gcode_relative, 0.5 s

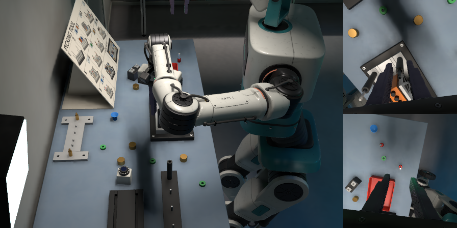R 400 -360 232, 0 0 -100, -98 -20 0, 42. L 402 119 102, 0 0 -100, 98 -21 0, 30. Base. Camera 236 1133 981, 9 -75 -65, -99 -14 2

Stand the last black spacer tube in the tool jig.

T2 G91 G1 X-1.8 Y5.6 Z40.1 A0.0 B0.0 C0.0 S37.9
